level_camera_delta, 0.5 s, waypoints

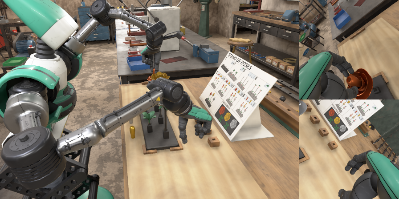R 116 432 612, 1 100 0, 84 -1 54, 43, tips 15 18 125, 24 76 126, 6 76 125, -10 41 66, -21 39 60. L 11 353 1027, 0 100 0, 22 0 -98, 29, tips 15 -25 124, 23 -69 125, 6 -69 126, -10 -40 66, -21 -39 60. Base. Camera 598, -2 44 90, 100 4 0

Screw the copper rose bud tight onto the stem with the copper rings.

R500501500500500500499t500500500i500499500m500500500r500500500l500500500 L500500500500503500488t500493500i500505500m500508500r500500499l500500500 B500500500
